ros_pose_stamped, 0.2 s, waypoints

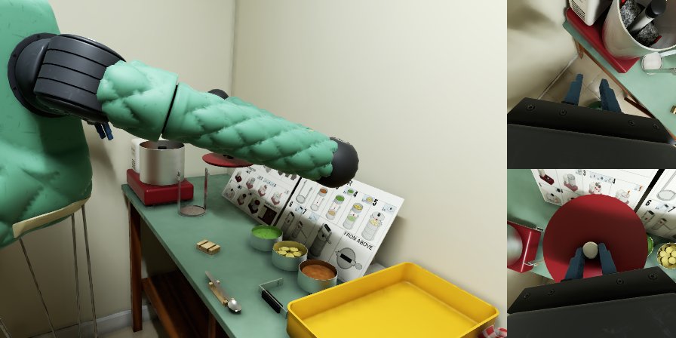R 724 -100 1137, 45 3 -89, 8 -100 1, 27. L 589 420 1134, 40 4 -91, 9 -100 0, 32. Base. Camera -311 -850 1442, 82 51 -27, 54 -84 7
right_pose: {position: {x: 0.7241, y: -0.0999, z: 1.1374}, orientation: {x: -0.972, y: -0.038, z: -0.231, w: 0.004}}
right_gripper: {position: 0.0268}
left_pose: {position: {x: 0.5886, y: 0.4204, z: 1.1339}, orientation: {x: -0.977, y: -0.044, z: -0.207, w: 0.009}}
left_gripper: {position: 0.0320}
base: {forward: 0.0000, left: 0.0000, turn_left: 0.000}

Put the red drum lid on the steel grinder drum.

right_pose: {position: {x: 0.7443, y: -0.0474, z: 1.1448}, orientation: {x: -0.968, y: -0.095, z: -0.231, w: 0.019}}
right_gripper: {position: 0.0001}
left_pose: {position: {x: 0.5886, y: 0.4203, z: 1.1340}, orientation: {x: -0.977, y: -0.044, z: -0.207, w: 0.010}}
base: {forward: 0.0001, left: 0.0000, turn_left: 0.000}
